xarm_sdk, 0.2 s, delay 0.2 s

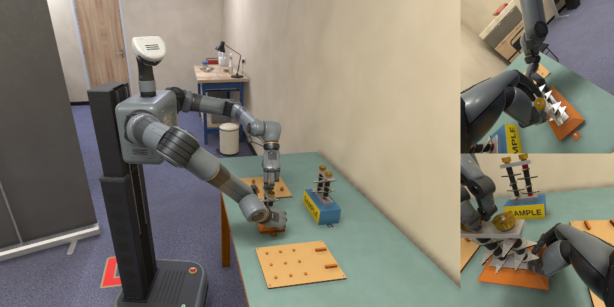R 555 -174 43, -15 65 -75, 99 7 -13, 6, tips 20 30 124, 25 60 124, 6 44 73, -13 40 65. L 534 -86 157, -1 1 -100, -9 100 1, 34, tips 17 -22 124, 26 -72 125, 6 -72 124, -13 -41 65. Base. Camera 477 -1142 754, -8 91 -40, 100 9 0
right.set_servo_cartesian([554.5, -173.9, 42.8, -169.8, -40.7, 87.2])
right.set_gripper_position(50)
right.move_thumb(20.2, 29.9, 123.8)
right.move_index(24.7, 60.3, 123.6)
right.move_middle(5.6, 43.9, 73.2)
right.move_ring(-13.1, 40.1, 65.0)
left.set_servo_cartesian([534.3, -86.2, 157.3, 179.3, -0.2, -174.8])
left.set_gripper_position(302)
left.move_thumb(17.5, -21.5, 123.9)
left.move_index(25.8, -72.2, 124.7)
left.move_middle(5.6, -72.1, 124.1)
left.move_ring(-13.2, -40.8, 64.6)
base.move(0.0, 0.0, 0.0)

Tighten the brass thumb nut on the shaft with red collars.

right.set_servo_cartesian([553.8, -174.2, 34.9, -169.5, -40.4, 87.1])
right.set_gripper_position(54)
right.move_thumb(17.1, 30.6, 123.7)
right.move_index(24.7, 63.5, 124.5)
right.move_middle(5.6, 43.9, 73.3)
right.move_ring(-13.2, 40.1, 65.1)
left.set_servo_cartesian([533.3, -89.9, 158.6, 180.0, -0.3, -131.0])
left.set_gripper_position(297)
left.move_thumb(17.0, -21.8, 124.2)
left.move_index(25.8, -71.2, 124.7)
left.move_middle(5.6, -71.9, 124.1)
left.move_ring(-13.3, -40.7, 66.3)
